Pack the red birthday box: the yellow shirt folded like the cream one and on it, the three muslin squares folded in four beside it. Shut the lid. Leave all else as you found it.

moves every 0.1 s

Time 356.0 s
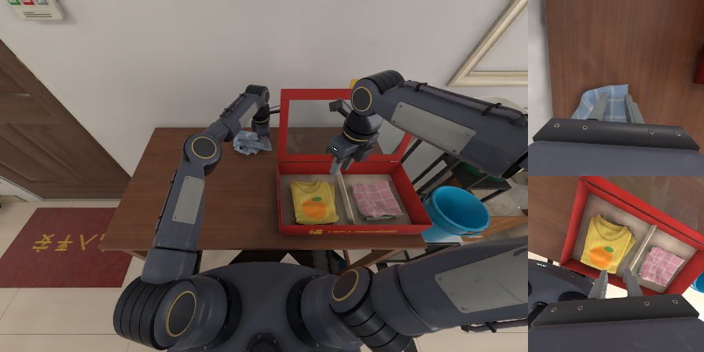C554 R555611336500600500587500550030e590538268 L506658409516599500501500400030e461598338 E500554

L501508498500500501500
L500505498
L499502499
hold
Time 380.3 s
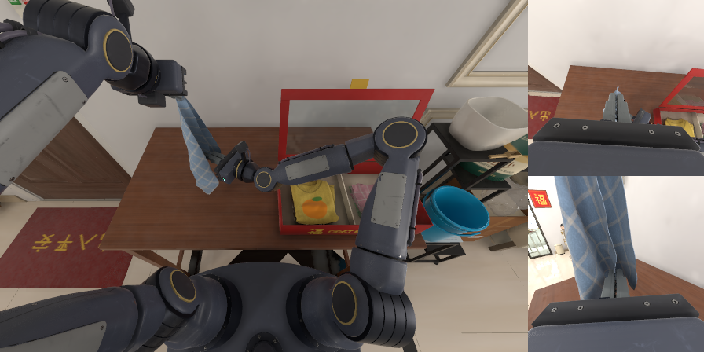C554 R456620360414510550550500587002e576578330 L453565356500571571600500500002e437532238 E500554

R507499497499500499500e507498497 L501500501
R514498495499501498500e512493493 L502500503499499499500
R518498494499501497500 L502500503498499499500
R518498494499501498500 L502501503498500500500
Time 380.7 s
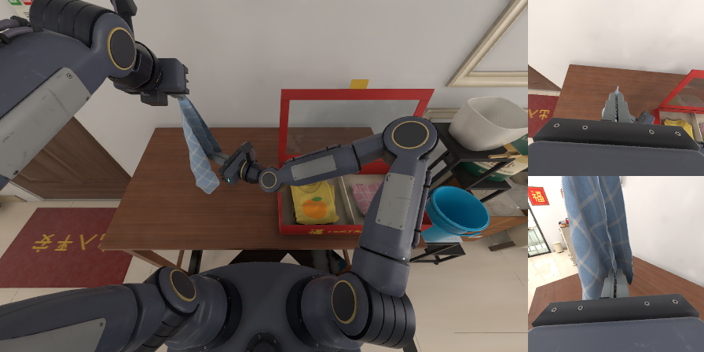C554 R459620359414512550551500586002e580575327 L454565357500572570600500500002e436532240 E500554

R518497493499501498500 L502502504498500500500
R518497493498501497500 L502501504498499500500
R518497492498501497500 L503501504498500500500
R518497490498501497500 L504502504497500500500
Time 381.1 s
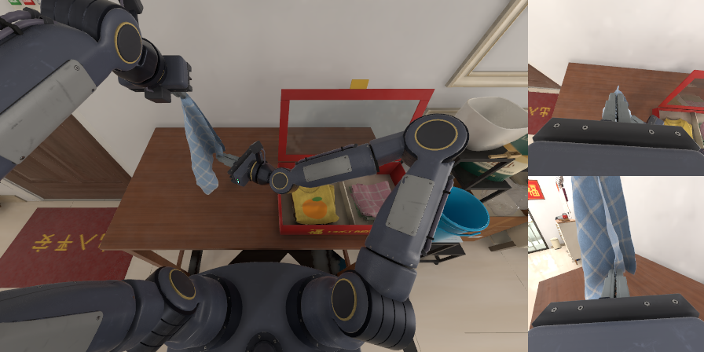C554 R468619356416518551552500585002e585569321 L455566359500574567600500500002e432532245 E500554

R515497489497502496500 L504503505497500500500
R514496488496504494500 L503503505497500500500
R513495485496505493500 L504504504497500500500
R513494483495505493500 L505504504496500500500
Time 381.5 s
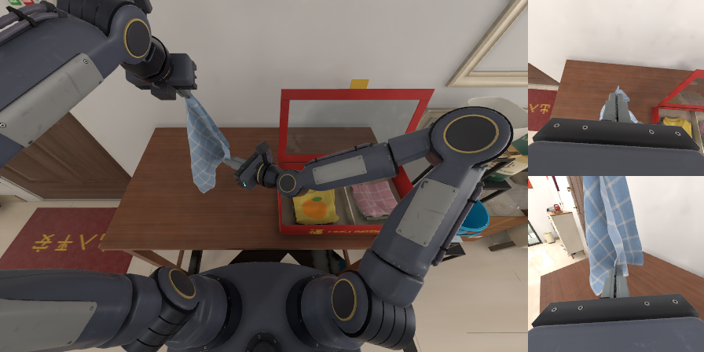C554 R475617350420527554556500583002e585557311 L456568362500577563600500500002e426533253 E500554

R513494480493506492500 L505504505496500500500
R512494479493507491500 L505505506496500500500
R511494478493508490500 L506505505496500500500e482511531
R510493477493508490500 L507505506495500500500e485512532
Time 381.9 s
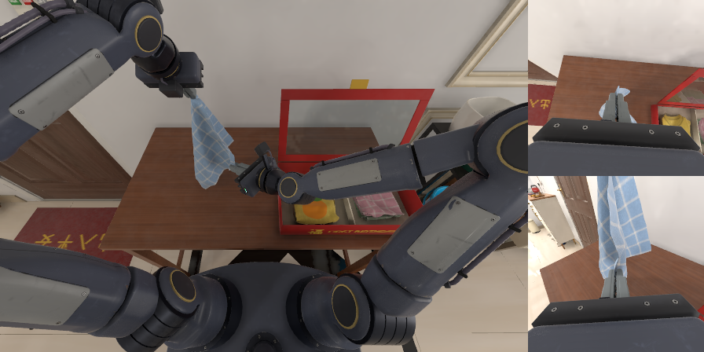C554 R480615342430542558564500577002e579541291 L459570365500581558600500500002e417537266 E500554

R507492480493508492500 L506505505496500499500e490510527
R505493485493507493500 L506505504496500500500e495507522
R504493487493507493500 L506505504496500500500e498506520
R503492488493507494500 L507505504497500500500e499506518
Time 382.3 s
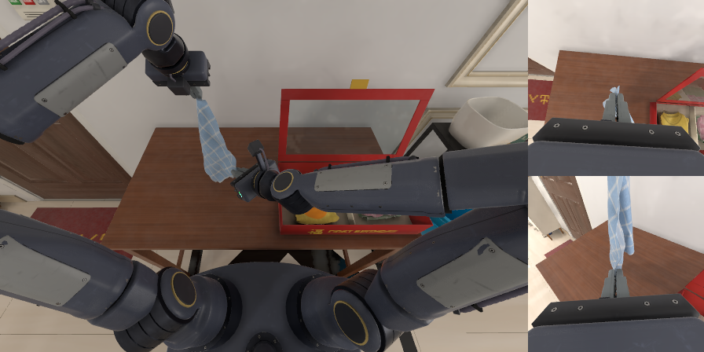C554 R482612335442555560572500569002e574533274 L461572367500585552600499500002e415541276 E500554

R501493489493506496500 L506505503497500500500e499505516
R501493489492507496500 L507505503496500500500
R502492487490508494500 L508507505496500500500
R501490484489510492500 L509509505495500500500
